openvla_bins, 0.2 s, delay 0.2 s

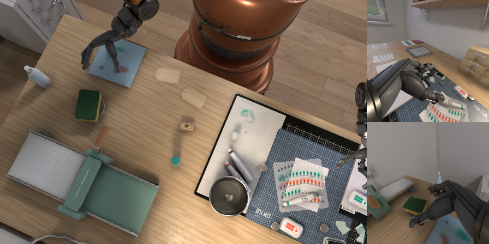R -234 -155 977, -10 91 40, -99 -12 1, 81, tips 12 -9 104, 18 87 105, 3 88 105, -11 88 102. L 445 142 897, -53 72 45, -76 -64 13, 48, tips 12 2 104, 12 -80 105, 5 -37 62, -9 -34 55. Camera 1087, 0 -20 -98

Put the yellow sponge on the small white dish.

done
